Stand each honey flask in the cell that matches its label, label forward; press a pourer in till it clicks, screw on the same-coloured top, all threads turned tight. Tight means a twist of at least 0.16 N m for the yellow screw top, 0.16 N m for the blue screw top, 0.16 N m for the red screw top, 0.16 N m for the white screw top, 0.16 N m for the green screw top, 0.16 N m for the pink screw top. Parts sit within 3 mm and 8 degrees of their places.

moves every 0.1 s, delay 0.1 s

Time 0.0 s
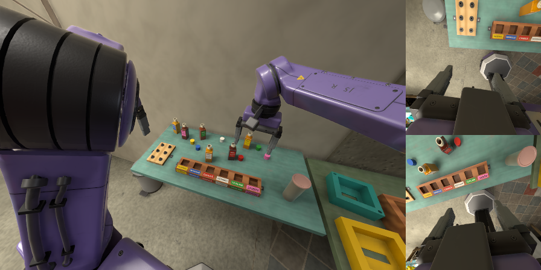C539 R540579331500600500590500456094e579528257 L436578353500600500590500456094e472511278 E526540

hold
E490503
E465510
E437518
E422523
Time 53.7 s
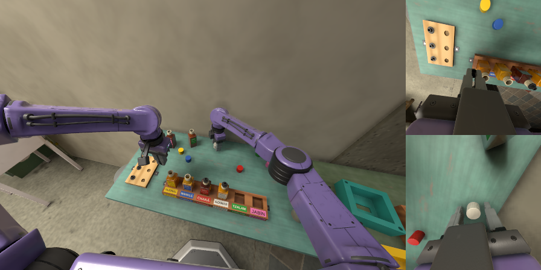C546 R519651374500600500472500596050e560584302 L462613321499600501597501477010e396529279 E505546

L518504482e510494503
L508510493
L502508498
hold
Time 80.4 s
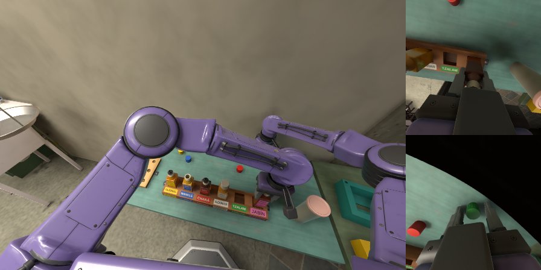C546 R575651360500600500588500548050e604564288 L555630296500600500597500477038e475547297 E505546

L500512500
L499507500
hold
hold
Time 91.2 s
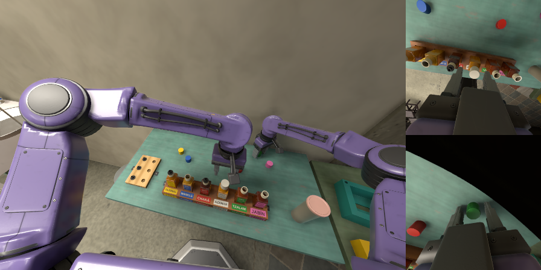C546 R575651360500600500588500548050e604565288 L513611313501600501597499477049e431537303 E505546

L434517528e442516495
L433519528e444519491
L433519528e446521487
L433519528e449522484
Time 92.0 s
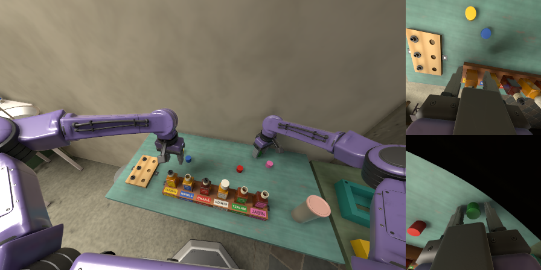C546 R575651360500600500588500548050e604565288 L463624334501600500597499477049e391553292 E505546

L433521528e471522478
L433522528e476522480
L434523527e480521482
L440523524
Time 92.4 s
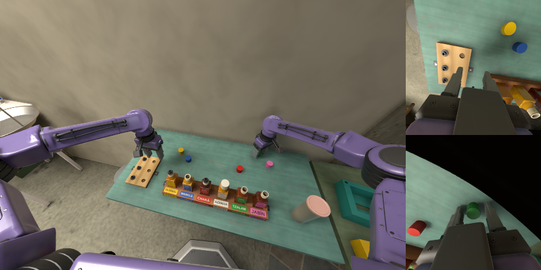C546 R575651360500600500588500548050e604565288 L439632344501600500597499477049e381562284 E505546

L448523521
L465521514
L481518508
L493511503
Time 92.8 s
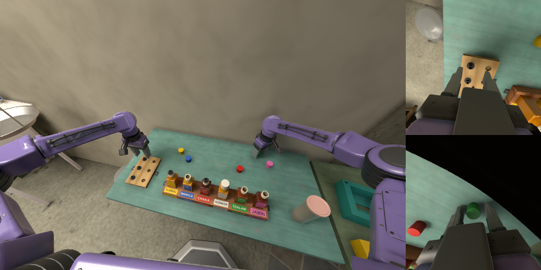C546 R575651360500600500588500548050e605565288 L425639350501600500597499477049e379565282 E505546

hold
L500501500
hold
hold
L500506500500501501481
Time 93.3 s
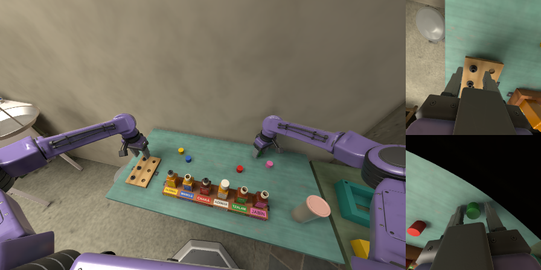C546 R575651360500600500588500548050e604565288 L423641350500600500597500477049e379566282 E505546

L500512499
L500516499
L500515500
hold
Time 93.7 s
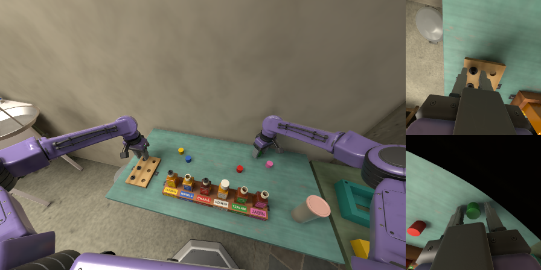C546 R575651360500600500588500548050e604565288 L423645350499600500597501476030e379566283 E505546

L500504500
hold
L500500499
hold
L500500500500500500477
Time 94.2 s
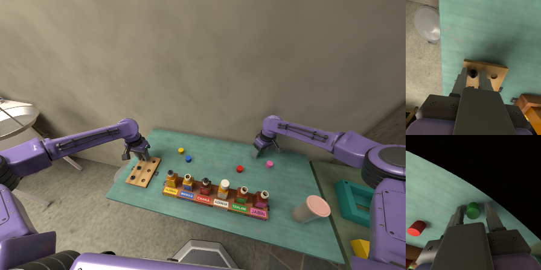C546 R575651360500600500588500548050e604565288 L423647350499600500597501476030e380567283 E505546

L500500500
hold
hold
L500498500
L500489500500499500496
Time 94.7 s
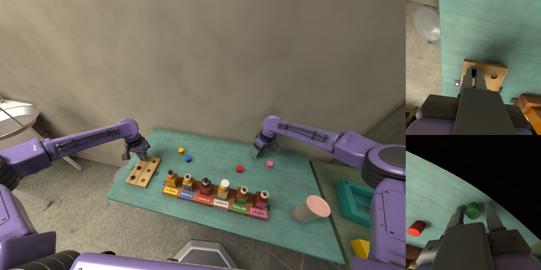C546 R575651360500600500588500548050e604565288 L423647350499600500597501476010e380567283 E505546

L501480499
L508477497
L517478492e500496499
L534477486
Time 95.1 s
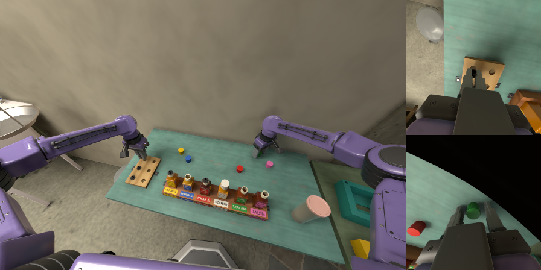C546 R575651360500600500588500548050e604565288 L424642350500600501597501477010e379565282 E505546

L549475479
L560473475
L564473472e520480518
L566473472e524479520
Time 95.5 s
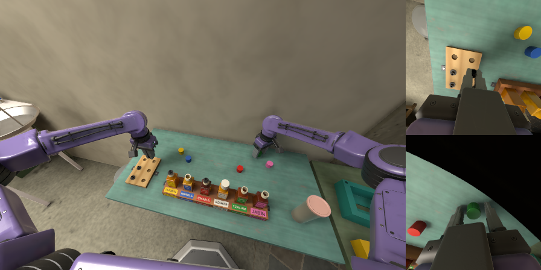C546 R575651360500600500588500548050e604565288 L443631342499600501597501477010e384558287 E505546

L566474471499501499500e530477522
L567474471e535474522
L567474471e540473521
L567474471e544472519
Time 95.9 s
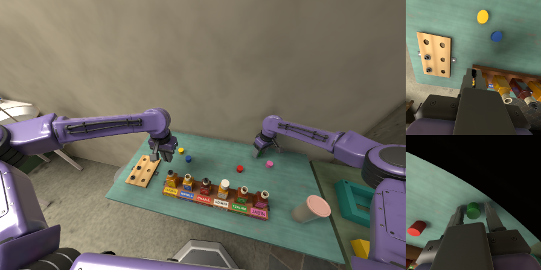C546 R575651360500600500588500548050e604565288 L468621331499600500597501477010e397549295 E505546

L567475472e548474517
L568480471e553477516
L570486470e557481514
L571490469e561484511
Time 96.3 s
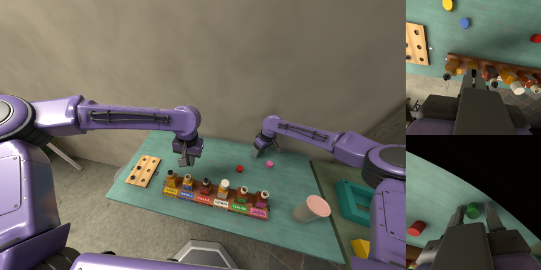C546 R575651360500600500588500548050e604565288 L490613322499600500597501477010e411541300 E505546

L571493468e564488507
L571495468e565492503
L570497468e565495498
L563501471e559500496
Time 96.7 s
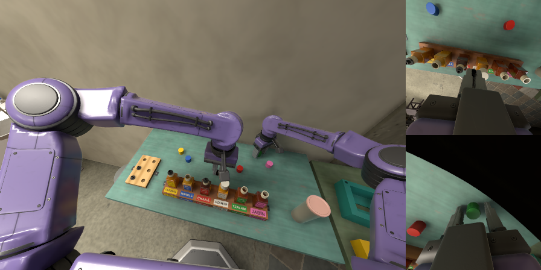C546 R575651360500600500588500548050e604565288 L516610310499600500597501477010e435536303 E505546

L552506476e550504495
L534512485e532507498
L517515493e517508500
L505511499
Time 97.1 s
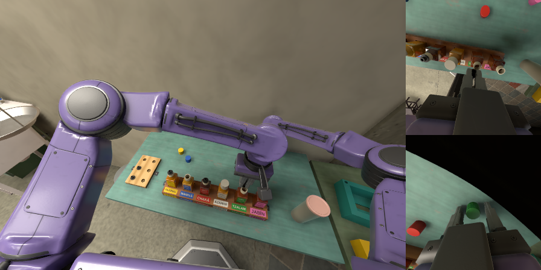C546 R575651360500600500588500548050e604565288 L535612301499600500597501477010e454537301 E505546

L501505500
hold
hold
L500503500
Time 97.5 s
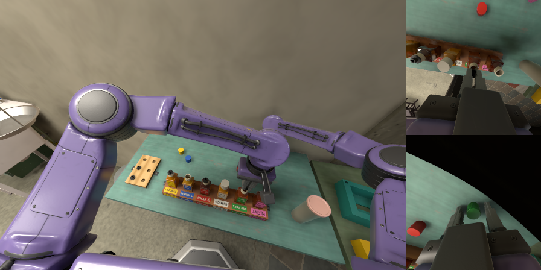C546 R575651360500600500588500548050e604565288 L537615300500600500597500477010e456538301 E505546

L500506500
L500509500
L500511500
L500512500
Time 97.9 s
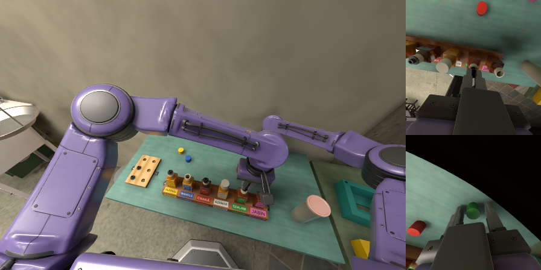C546 R575651360500600500588500548050e604565288 L537617300500600500597500476010e457539302 E505546

L500513500
L500516500e503508504
L500519500e503510505
L500521500e503511505
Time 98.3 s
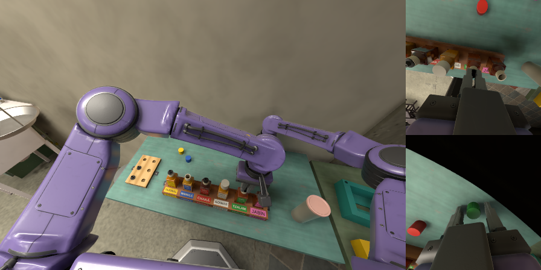C546 R575651360500600500588500548050e605565288 L537620301500600500597500477010e458540303 E505546

L500518500
L500509500499500501500
L500500500
L500498500
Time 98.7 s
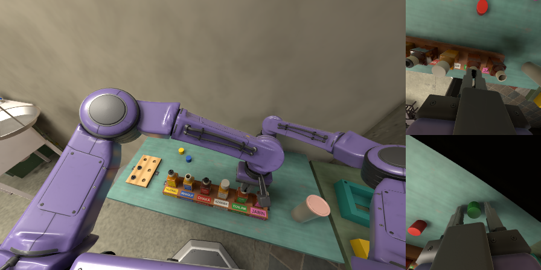C546 R576651361500600500588500548050e605566289 L538621301500600500597500477010e458541303 E505546

hold
hold
hold
hold
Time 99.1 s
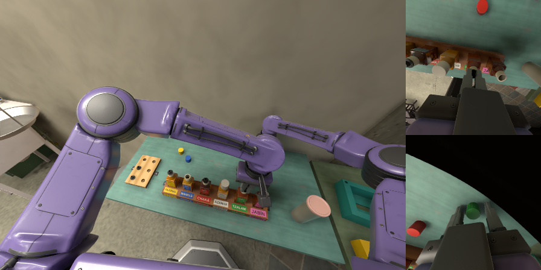C546 R575651360500600500588500548050e604565288 L537620300500600500597500477010e457540302 E505546

R500500500500500500472 L500499500500500500540
hold
hold
hold
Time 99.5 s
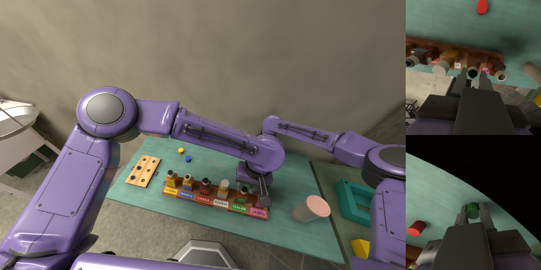C546 R575651360500600500588500548028e604565288 L537620300500600500597500477050e457540302 E505546

R500499500 L500499500
R499492499500496500490 L500491500
R498483496500489501500 L499483501e496495498
R492477488500472501500 L493482506500498500500e490494499
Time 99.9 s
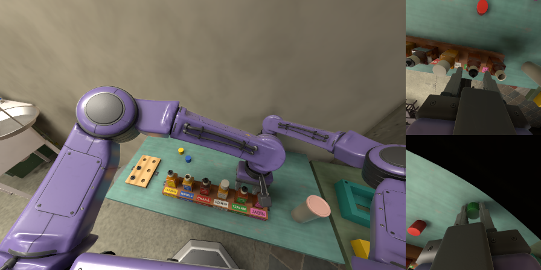C546 R575650360500600500587500549028e604565287 L537619300500600500597500477050e457539302 E505546

R487475479500455500500 L485487513500496500500e483496502
R483478475500443500500 L472494525500493500500e473497504
R483481474500439500500 L461500537500490500500e463499506
R484484475499438500500 L452505545500486500500e458502506
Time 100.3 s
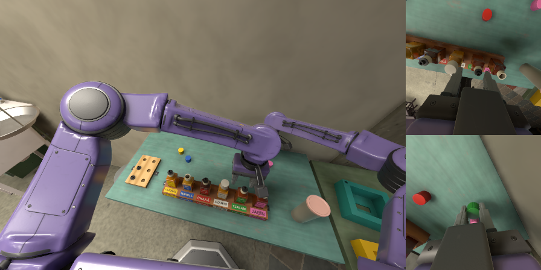C546 R570641353500600500544500590028e611562282 L530614307500600500599500483050e447537303 E505546

R485485476499438499500 L449508548500484500500e457504505
R486486477500438499500 L448512548500482501500e460507504
R486487478500438500500 L449515547500482501500e463509503
R486487479499438500500 L450519547500481501500e467511502
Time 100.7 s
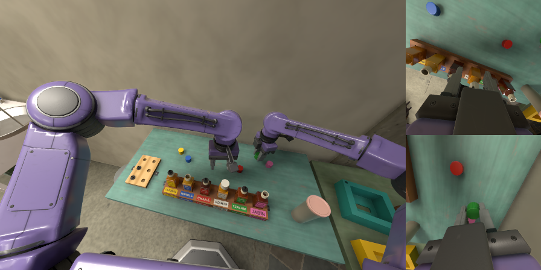C546 R565635344500600500465500594028e615563278 L511617324500600500600500504050e431540305 E505546

R486487479499438500500 L451522547500482500500e470513501
R486487479500438500500 L450523547501482500500e473515501
R487488479500438500500 L450523547501484500500e475518502
R487487479499438500500 L451523546501487501500e479518502
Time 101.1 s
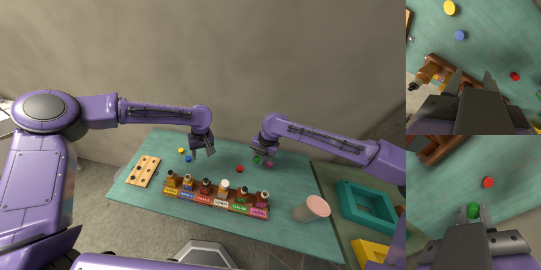C546 R560630337500600500412500548028e617564275 L495624340500600500597500525050e423544305 E505546

R487487479499438500500 L451524546500490501500e483520503
R486487478499438500500 L455526543e487521503
R486487477500438500500 L461526537e490523504
R485486477500438500500 L474524524501500500500
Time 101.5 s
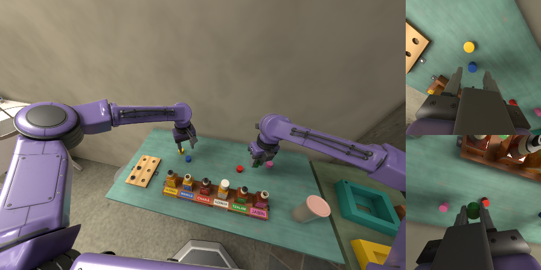C546 R555626328500600500405500469028e619566274 L476633357500600499592500538050e416552306 E505546

R485485475499438500500 L486520513
R483484473499438500500e501504500 L495512505
R482483471499440500500
R478481466500451500500
